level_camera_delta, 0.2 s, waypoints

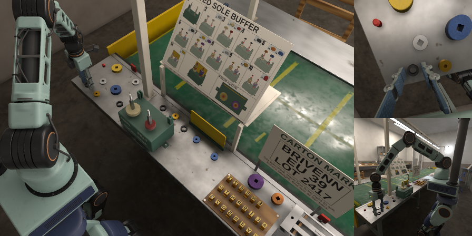R -411 1037 916, 0 100 0, 71 0 -71, 42. Base. Camera 1060, 0 82 57, 100 0 0

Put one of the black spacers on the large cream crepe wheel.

R500500500500500500476 B500500500
